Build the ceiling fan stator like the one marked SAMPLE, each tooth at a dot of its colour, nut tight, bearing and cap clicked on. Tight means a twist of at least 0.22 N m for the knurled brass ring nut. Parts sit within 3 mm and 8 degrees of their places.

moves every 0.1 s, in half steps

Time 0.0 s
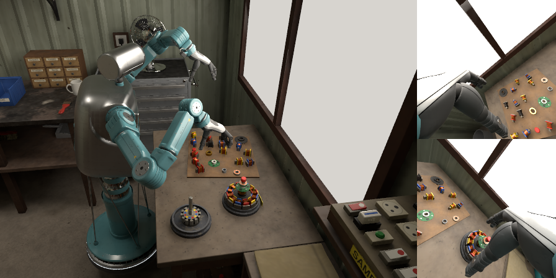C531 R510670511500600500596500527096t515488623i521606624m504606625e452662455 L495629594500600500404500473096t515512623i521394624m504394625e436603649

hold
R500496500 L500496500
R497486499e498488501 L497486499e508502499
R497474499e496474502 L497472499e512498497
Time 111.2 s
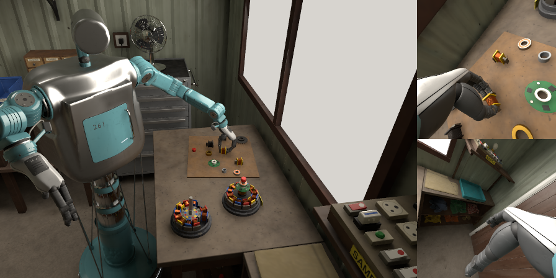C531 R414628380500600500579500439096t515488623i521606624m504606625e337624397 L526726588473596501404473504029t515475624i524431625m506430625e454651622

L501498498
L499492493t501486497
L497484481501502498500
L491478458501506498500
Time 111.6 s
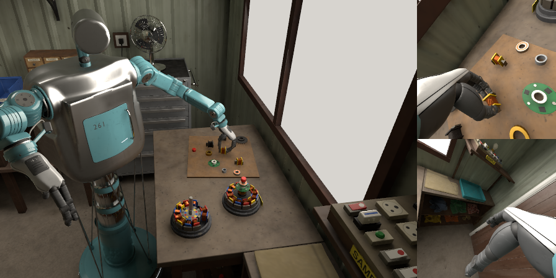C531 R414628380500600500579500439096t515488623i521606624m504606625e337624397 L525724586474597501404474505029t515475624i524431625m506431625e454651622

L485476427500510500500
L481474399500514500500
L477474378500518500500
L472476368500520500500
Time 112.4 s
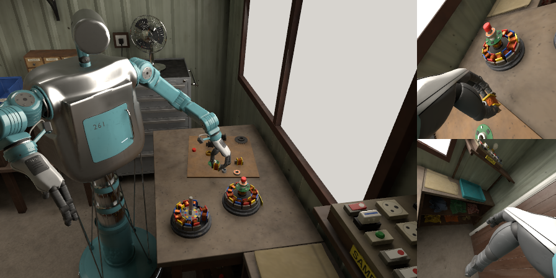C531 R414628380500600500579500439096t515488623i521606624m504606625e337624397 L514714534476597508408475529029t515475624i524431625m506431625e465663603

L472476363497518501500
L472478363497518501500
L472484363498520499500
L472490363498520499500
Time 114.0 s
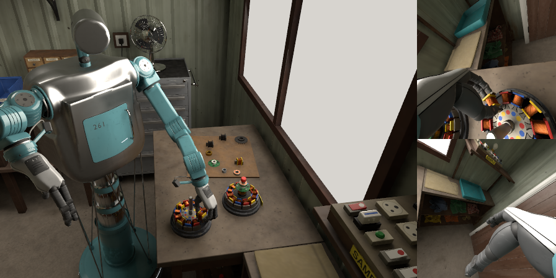C531 R414628380500600500579500439096t515488623i521606624m504606625e337624397 L499715459481597514423476560029t515475624i524431625m506431625e469667537

hold
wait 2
L501502498499502502500
L502506496500502504500
L501510498
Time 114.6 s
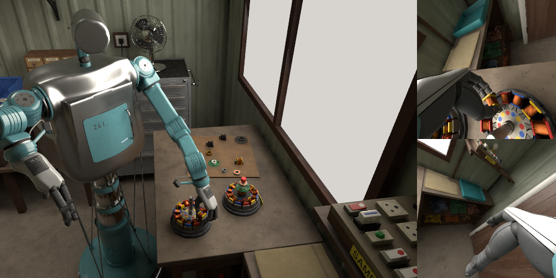C531 R414628380500600500579500439096t515488623i521606624m504606625e337624397 L499716458479597515424475560029t515475624i524431625m506431625e469666536

L500510500
L498512499
L500512500
L500512500
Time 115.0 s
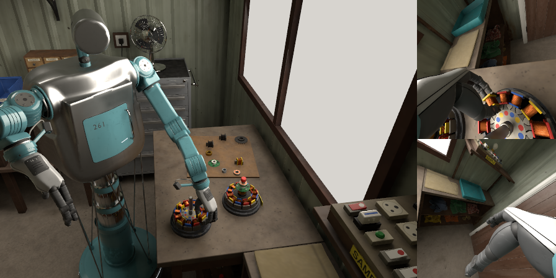C531 R414628380500600500579500439096t515488623i521606624m504606625e337624397 L499719458479597515424474560029t515475624i524431625m506431625e469667536

L500510500
L500510500
L500512500
L500512500t500485496i499507499m500506498
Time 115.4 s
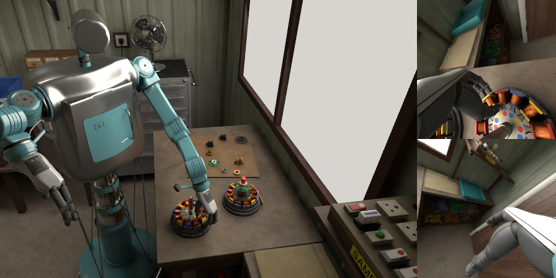C531 R414628380500600500579500439096t515488623i521606624m504606625e337624397 L499721458479597515424474560029t515475624i524431625m506431625e468667536

L499510502
hold
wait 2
Lt500491498i499505499m500504499
L500496500t500498500i500501500m500501500
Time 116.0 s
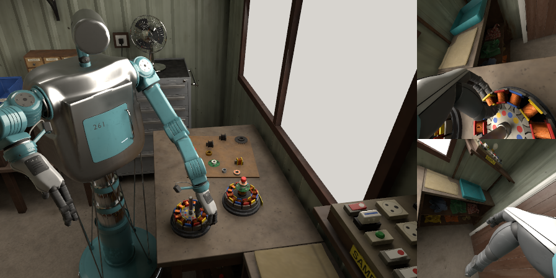C531 R414628380500600500579500439096t515488623i521606624m504606625e337624397 L498722458479597515424475560029t515475624i524431625m506431625e468667536

L502482501t500501500i500499500m500499500
L503470508500498500500t500502500i500499500m500499500
L510460523500494500500t500502500i500498500m500498500
L519462544500490500500t500502500i500498500m500497500e521500539
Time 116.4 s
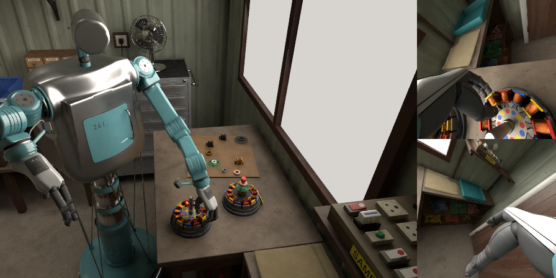C531 R414628380500600500579500439096t515488623i521606624m504606625e337624397 L499716461479597514423475559033t515477624i524429626m506429625e469667538

L528476570502484501500t500503500i500497500m500498500
L533492594502478501500
L538498613500474500500m500499500
L543500628500472500500
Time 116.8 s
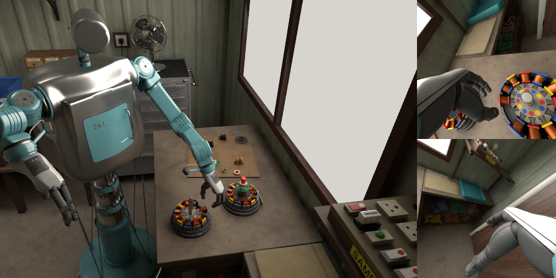C531 R414628380500600500579500439096t515488623i521606624m504606625e337623397 L506713479477597511415475546038t515480624i524426626m506427625e472670554

L542500634502470501500
L542500634502470501500
L543502632502470501500
L543502632502470501500
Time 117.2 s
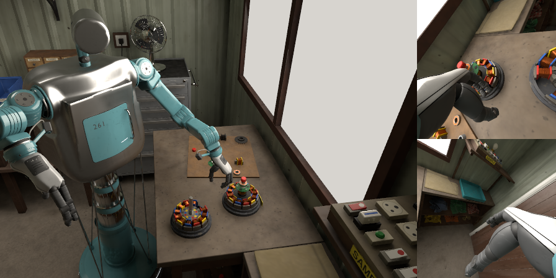C531 R414628380500600500579500439096t515488623i521606624m504606625e337623397 L515713508475597506407475526039t515480624i524426626m506426625e471670576

L545502633502470501500
L550504631502470501500e493474586
L555508629502468501500e496470574
L561510625502470501500
